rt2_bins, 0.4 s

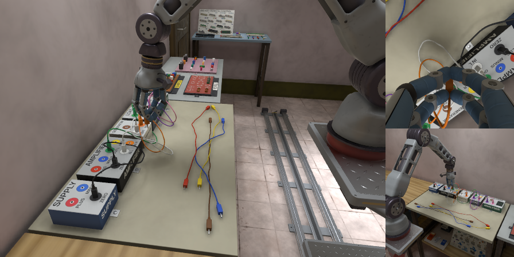R 866 -25 166, 11 5 -99, 64 76 11, 0, tips 18 -3 145, 18 6 146, -18 7 146, -18 -9 147. Base. Camera 659 655 514, 9 -86 -49, -99 -11 2

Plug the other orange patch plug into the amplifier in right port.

0 159 128 118 88 102 152 255 128 128 128 128 128 128 128 128 128 128 128 128 128 128 128
